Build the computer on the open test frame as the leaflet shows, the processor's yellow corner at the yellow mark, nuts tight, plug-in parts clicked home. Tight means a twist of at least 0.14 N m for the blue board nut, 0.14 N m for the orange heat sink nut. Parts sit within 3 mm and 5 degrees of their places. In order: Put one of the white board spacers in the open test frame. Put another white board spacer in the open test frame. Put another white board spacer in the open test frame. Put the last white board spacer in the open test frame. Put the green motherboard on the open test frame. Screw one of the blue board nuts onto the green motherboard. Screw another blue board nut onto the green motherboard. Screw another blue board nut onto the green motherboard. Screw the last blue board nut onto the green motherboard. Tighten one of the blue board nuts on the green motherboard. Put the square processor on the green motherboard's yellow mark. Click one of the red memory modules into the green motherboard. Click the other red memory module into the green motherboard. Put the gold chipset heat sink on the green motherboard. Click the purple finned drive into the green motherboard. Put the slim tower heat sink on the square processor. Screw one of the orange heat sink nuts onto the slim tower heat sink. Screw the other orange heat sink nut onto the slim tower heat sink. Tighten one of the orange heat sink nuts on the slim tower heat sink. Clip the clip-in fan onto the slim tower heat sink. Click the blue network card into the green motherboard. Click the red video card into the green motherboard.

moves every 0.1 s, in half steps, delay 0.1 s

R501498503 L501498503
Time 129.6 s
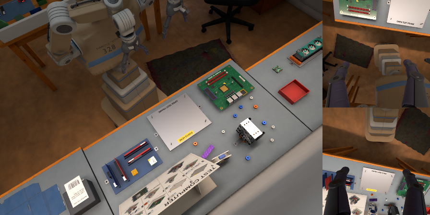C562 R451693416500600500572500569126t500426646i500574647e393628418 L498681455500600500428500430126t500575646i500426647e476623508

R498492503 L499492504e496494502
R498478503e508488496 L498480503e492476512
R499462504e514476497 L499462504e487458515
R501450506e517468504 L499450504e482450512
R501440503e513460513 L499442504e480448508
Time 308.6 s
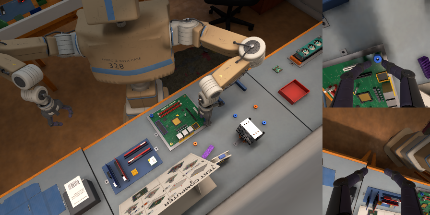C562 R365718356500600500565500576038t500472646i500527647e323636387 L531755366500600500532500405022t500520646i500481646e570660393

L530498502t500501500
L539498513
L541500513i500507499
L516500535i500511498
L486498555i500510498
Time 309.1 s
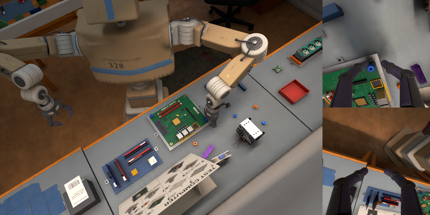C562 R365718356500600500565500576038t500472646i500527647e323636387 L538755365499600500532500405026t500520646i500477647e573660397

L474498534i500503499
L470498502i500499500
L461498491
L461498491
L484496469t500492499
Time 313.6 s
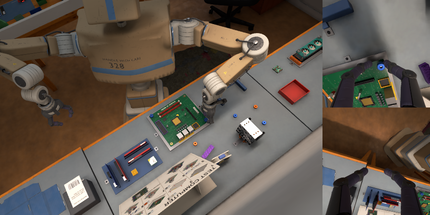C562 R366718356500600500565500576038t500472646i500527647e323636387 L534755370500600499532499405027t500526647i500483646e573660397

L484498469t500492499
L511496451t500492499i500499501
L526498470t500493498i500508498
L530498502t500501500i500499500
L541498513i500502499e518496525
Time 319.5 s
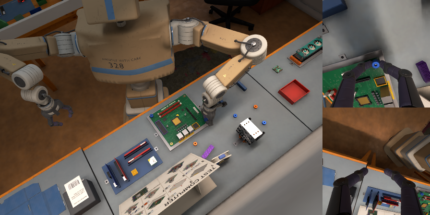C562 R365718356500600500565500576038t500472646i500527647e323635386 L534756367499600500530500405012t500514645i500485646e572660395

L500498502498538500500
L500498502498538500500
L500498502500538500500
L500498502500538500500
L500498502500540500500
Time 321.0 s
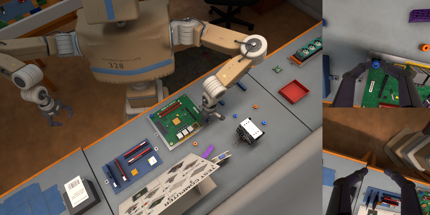C562 R365718356500600500565500576038t500472646i500527647e323635386 L534756367500600500433500426011t500513645i500486645e571660395

L502498504500540500500
L502498502500540500500
L502498502500538500500
L502498504500528500500
L502498504500518500500
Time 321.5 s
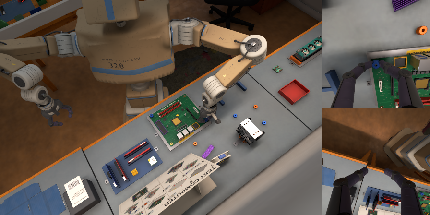C562 R365718356500600500565500576038t500472646i500527647e323635387 L534756367500600500412500453011t500513645i500486645e571660395

L502498504500514500500
L502498504500514500500
L502498504500514500500
L502498504500514500500
L502498504500514500500
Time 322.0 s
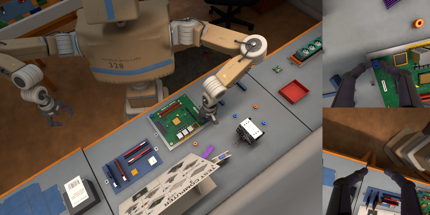C562 R365718356500600500565500576038t500472646i500527647e323635387 L534756367499600500407499464011t500513645i500486645e572660395

L502498504500512500500
L502498504500512500500
L502498502500514500500
L502498502500514498500
L502498504500514498500
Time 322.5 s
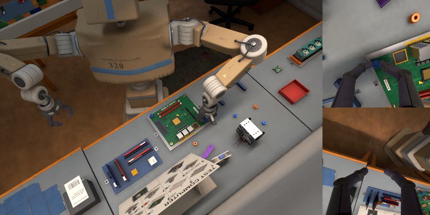C562 R365718356500600500565500576038t500472646i500527647e323635387 L534756367499600500403499475012t500514645i500486645e572660395

L502498504500514500500
L502498504500514500500
L502498504500514500500
L502498504500514500500
L502498504500512500500
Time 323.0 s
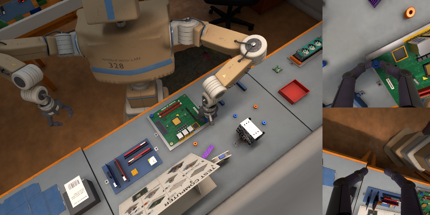C562 R365718356500600500565500576038t500472646i500527647e323635386 L534756367500600500401500487012t500514645i500486645e571660395

L502498504500512500500
L502498502500508500500
hold
hold
Lt500483492i500526487
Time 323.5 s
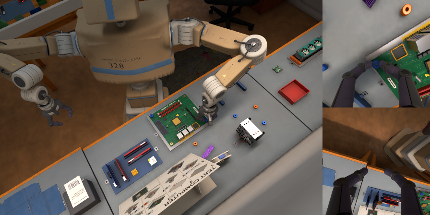C562 R365718356500600500565500576038t500472646i500527647e323635387 L534756367499600500400499494012t500514645i500486645e571660395

Lt500501500i500501500
Lt500502500i500498500
Lt500503500i500496500
Lt500503500i500496500
hold
Lt500502500i500497500
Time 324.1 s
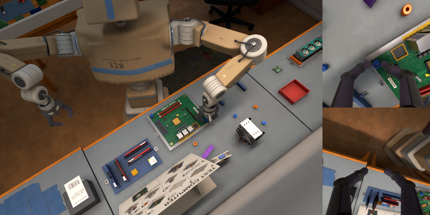C562 R365718356500600500565500576038t500472646i500527647e323635386 L534756367500600500400500494020t500518645i500482646e571660395

Lt500502500i500499500
Lt500502500
Lt500502500
L500498502500482500500
L500498502500446500500
L500498502500420500500
L500498502500412500500
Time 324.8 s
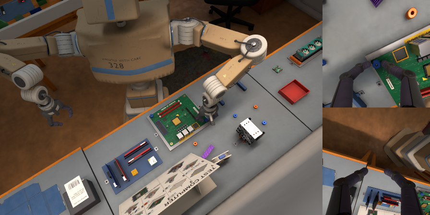C562 R365718356500600500565500576038t500472646i500527647e323635386 L534756367499600500403499477024t500520645i500480646e572660395

L500498502500410500500e498498498
L500498502500410500500
L500496502500410500500
L500498502500410500500t500499500
L498498502500408500500t500500501
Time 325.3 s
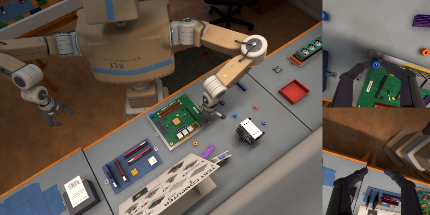C562 R365718356500600500565500576038t500472646i500527647e323636387 L534756367499600500450499413024t500520645i500480646e572661396

L500498502500412500500t500501501i500499501
L498496500500432500500e496496496
L494496500500464500500
Li500504499
Li500505498
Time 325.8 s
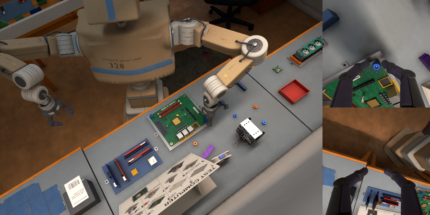C562 R366718356500600500565500576038t500472646i500527647e323636387 L535756367500600500512500401029t500521646i500476647e572661396

hold
Li500506498
Li500506498
Li500507498
hold
L488494497
L482494495i500508497
L478494494
Li500509497
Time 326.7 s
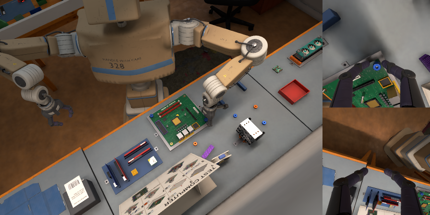C562 R366717356500600500565500576038t500472646i500527647e323636387 L535756368501600501512500401028t500521646i500477647e572661395

hold
L480494493i500509497
Li500510497
Lt500496500i500507499
Li500506500
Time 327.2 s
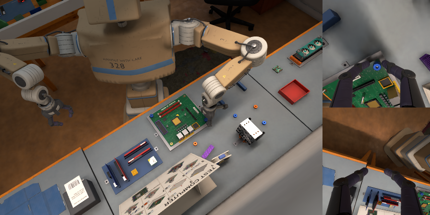C562 R366718356500600500565500576038t500472646i500527647e322636387 L535756368502600501512501401028t500521646i500477647e571661394

Lt500496500i500505500
Lt500496500i500506499
Lt500495500i500508499
Lt500501500i500508499
hold
hold
Li500509499
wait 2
Li500510498
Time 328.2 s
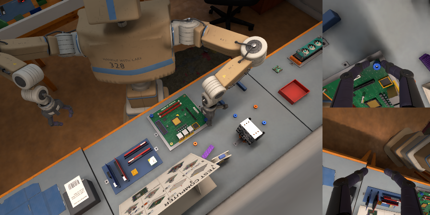C562 R366718356500600500565500576038t500472646i500527647e322636387 L535756368502600501512501401024t500517646i500477648e571661394

hold
hold
hold
Li500510498
hold
hold
Lt500496498i500511496
Lt500485494i500527489
Lt500474487i500543476
Lt500467481i500553464
hold
hold
Lt500469481
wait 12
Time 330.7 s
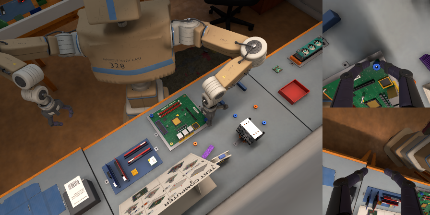C562 R366718356500600500565500576038t500472646i500527647e322636387 L535756368502600502512502401021t500515645i500477648e571661394

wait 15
L480496495496512506500
L480496495496528506500
L480496497496534506500
L480494497496536504500
L478494498496536504500
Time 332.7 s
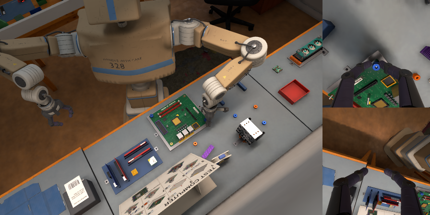C562 R366718356500600500565500576038t500472646i500527647e322636387 L535756367502600501493502400015t500513644i500482647e571661394

L478494500496540506500i500547466
L478494502498540506500t500472483
L476494502498540506500i500545467
L476494504500542504500i500543469
L474492506500540506500i500542469
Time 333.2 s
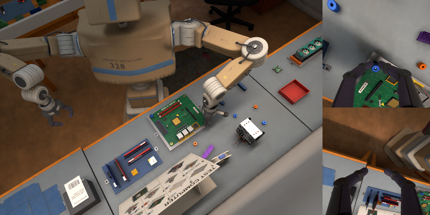C562 R366718355500600500565500576038t500472646i500527647e322636387 L536756366502600499462500408006t500510643i500488645e571661394

L473492508502532506500
L473492510502524506500t500473483i500541470
L473492512502520504500
L473492512502516504500
L473492514504516506500
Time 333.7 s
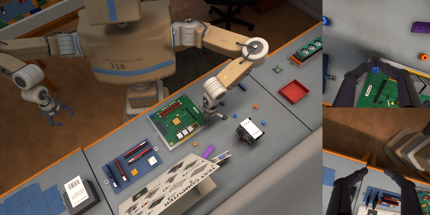C562 R366718355500600500565500576038t500472646i500527647e322636387 L536756365502600498443500418001t500508643i500491644e571661394

L473492514504518506500e492494493
L473494520506528504500t500478486i500535473
L475496520504536504500
L475496520504540504500i500537471
L476496522504540502500t500478485
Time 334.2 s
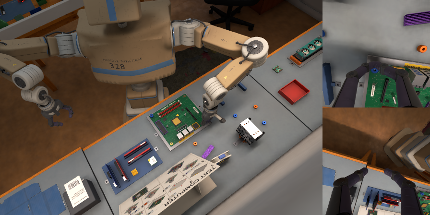C562 R365718355500600500566500576038t500472646i500527647e321636387 L536756364501600498427499431000t500502641i500495643e571660394

L476496522504540502500t500478486i500538470
L478498523504540504500i500539469
L480498523504542504500
L482498525506542502500i500541467
L484500525506540502500i500542466
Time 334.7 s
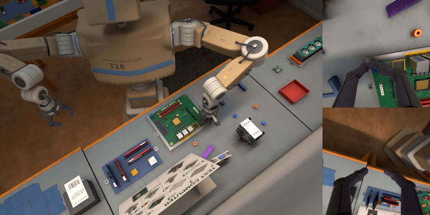C562 R365718355500600500565500576038t500472646i500527647e322636387 L535755364501600497408499460000t500500640i500492645e571660394

L486502525504540502500t500506506i500498501
L486502525504540500500i500499501
L488504525506538500500t500506505
L492506526506526500500t500501500i500518492e493498491
Lt500490493i500536478
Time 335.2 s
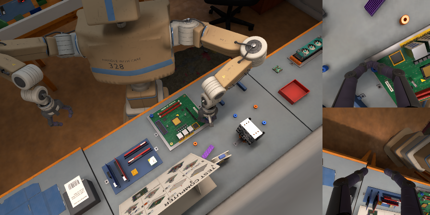C562 R365718355500600500565500576038t500472646i500527647e322636387 L533755364500600497400500491000t500497641i500487648e571659394

Lt500480484i500549460
Lt500480485i500548461
Lt500481486i500547462
L499502518
L501500510
L502500504
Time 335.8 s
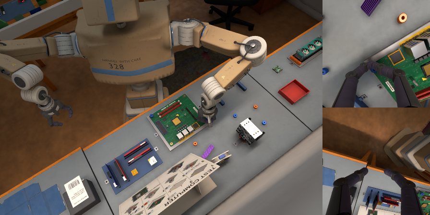C562 R365718355500600500565500576038t500472646i500527647e322636387 L533755363500600498400500494000t500496639i500490647e570659394

L502500498
L502500498
hold
L500498500
L500498500
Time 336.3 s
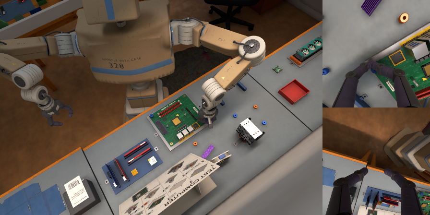C562 R365718356500600500565500576038t500472646i500527647e323636387 L533755363500600500400500494000t500496639i500490647e569659393

Lt500482487i500546463
L500492502500494500500t500491494i500536475
L500486502500486500500t500510503i500511493
L500480504500476500500t500525506i500490499
L500478506500466500500t500524507i500487500
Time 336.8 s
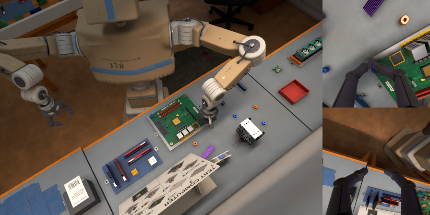C562 R365718356500600500565500576038t500472646i500527647e323636387 L533754363500600500401500489000t500498640i500491647e569658393

L501484508500454500500i500487501
L501492512500442500500
L503496516500436500500t500502500
L501498516500436500500
L501498514500442500500e504498504
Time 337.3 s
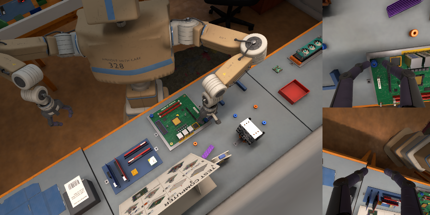C562 R365718356500600500565500576038t500472646i500527647e323636386 L534751365500600500415500447027t500522646i500478646e571658395

L501498512500450500500
L501500508500470500500
L500504506500486500500
L500510502
L500516502
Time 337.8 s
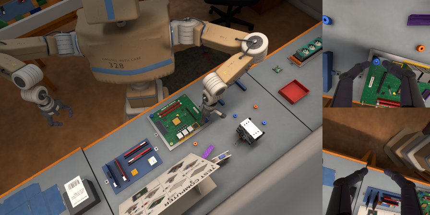C562 R365718356500600500565500576038t500472646i500527647e323635386 L534752367500600500439500421028t500522646i500478646e572659396

L500516502
L498510502
hold
L500500502
hold
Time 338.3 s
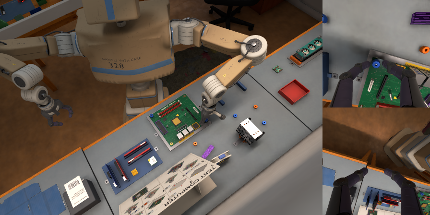C562 R365718356500600500565500576038t500472646i500527647e323635386 L534756367500600500439500421028t500522646i500478646e572660395

hold
hold
L500496502
L500494502
hold
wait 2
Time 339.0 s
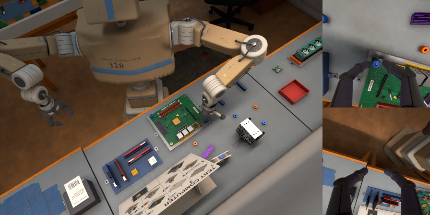C562 R365718356500600500565500576038t500472646i500527647e323635386 L534755367500600500439500421028t500522646i500478646e572660395

Lt500495500i500504500
hold
Lt500495500i500504500
Lt500495500i500505500
Lt500495500
Lt500499500i500504500
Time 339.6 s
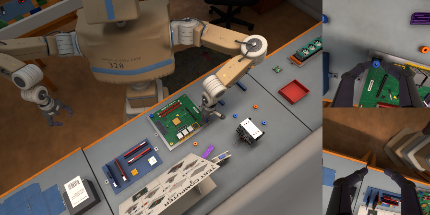C562 R365718356500600500565500576038t500472646i500527647e323635386 L534755367500600500439500421017t500516646i500483647e572660395

Lt500493497i500509496
Lt500480490i500528485
Lt500469482i500542472
Lt500467479i500544468
Lt500467479
Li500544469
Lt500468480
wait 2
L500496502500516500500
L500496502500532500500
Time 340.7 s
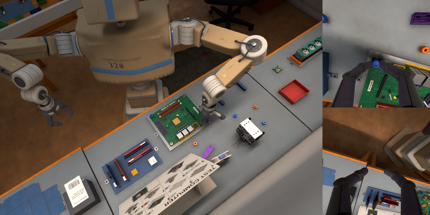C562 R365718356500600500565500576038t500472646i500527647e323635387 L534755367500600500439500420012t500514645i500486645e572660395

L500496502500540500500
L500496502500540500500
L500496502500540500500
L502496502500538500500
L502496502500530500500
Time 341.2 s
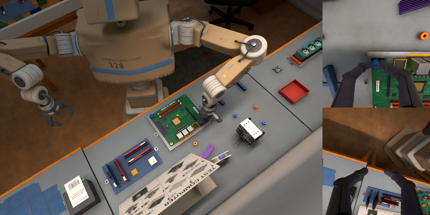C562 R365718356500600500565500576038t500472646i500527647e323635386 L534755367500600500417500444012t500514645i500485645e572660395

L500496502500520500500
L500496502498516500500
L500498502500498500500
hold
hold
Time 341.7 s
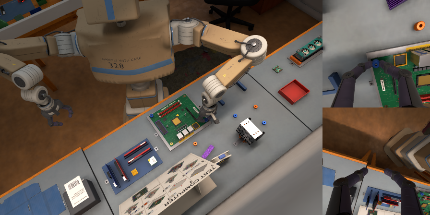C562 R365718356500600500565500576038t500472646i500527647e323635386 L534755367500600500410500456012t500514645i500485645e572661395

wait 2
Lt500475487i500536479
Lt500491496i500514495
Lt500501500i500499500
Lt500503500i500497500
Lt500504500i500496500
Lt500508500i500493500
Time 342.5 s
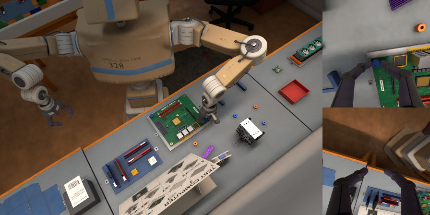C562 R365718356500600500565500576038t500472646i500527647e323635386 L534755367500600500411500455017t500516645i500483646e572661395

hold
hold
hold
L500496502
L500494502t500500501
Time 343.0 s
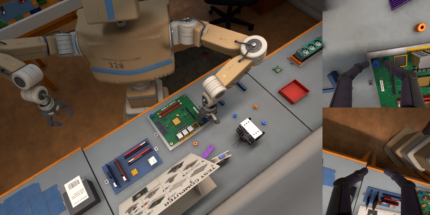C562 R365718356500600500565500576038t500472646i500527647e323635386 L534755367500600500411500455031t500524645i500476646e572661395

L500486502
L502476502
L506466502
L516462505498500500500
L541472511
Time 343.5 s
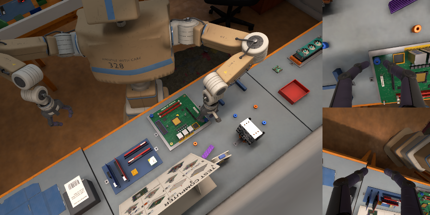C562 R365718356500600500565500576038t500472646i500527647e323635386 L535750367500600500411500455032t500524646i500476646e572659397

L569484517496500498500
L595496523494498496500
L610502526494496496500
L616504526496490496500
L616504526496482496500
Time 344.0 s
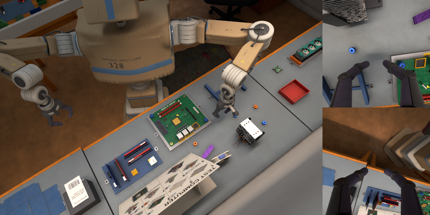C562 R365718356500600500565500576038t500472646i500527647e323636386 L557748372501600496412499453032t500524646i500476646e581662414

L615504524496472496500
L615504524498462498500
L617504524500452498500
L613504522500442498500
L611504516502432498500
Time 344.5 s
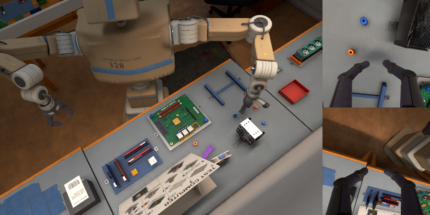C562 R365718356500600500565500576038t500472646i500527647e323636386 L588750378503600496432499427032t500524646i500476646e585669431

L608504505502424500500
Re502500498 L587506482502422500500e491476433
L563506458502418502500
L533502436500420500500
L501506430500428502500
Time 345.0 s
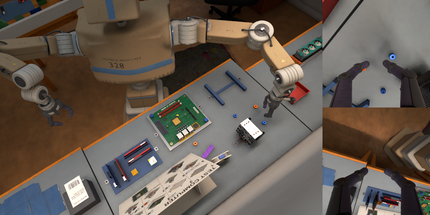C562 R365718356500600500565500576038t500472646i500527647e323636386 L610753374501600500495500400032t500524646i500476646e583666420

L488504443500446502500
L486500465498466500500
L489498483498482500500
hold
hold
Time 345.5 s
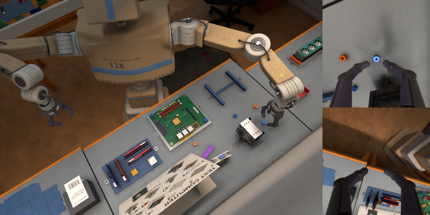C562 R365718356500600500565500576038t500472646i500527647e323635387 L609754363500600500531500405032t500524646i500476646e578667405

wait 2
L498496502
L498498502
L498504502
L498514502
L498524504
L498528504
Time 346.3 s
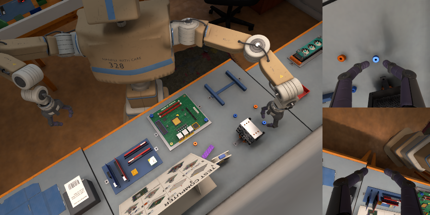C562 R365718356500600500565500576038t500472646i500527647e323636386 L609756363500600500531500405032t500524646i500476646e578668404

L498520502
L498512502
hold
hold
L498496502
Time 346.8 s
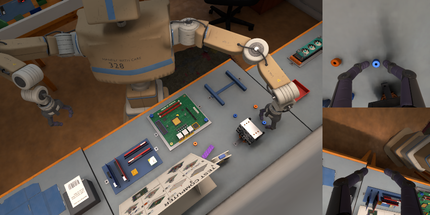C562 R365718356500600500565500576038t500472646i500527647e323636386 L609761363500600500531500405032t500524646i500476646e577671403

hold
hold
hold
L496496502
L494494502
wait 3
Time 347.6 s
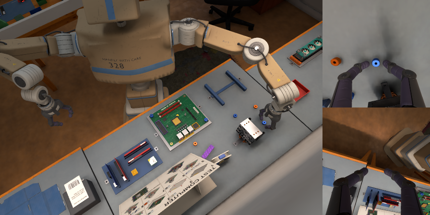C562 R365718356500600500565500576038t500472646i500527647e323636386 L608761363500600500531500405032t500524646i500476646e577671403

Lt500494500i500504501
hold
Lt500494499i500504500
Lt500494500i500506500
Lt500495500i500506500
Lt500495500i500505500
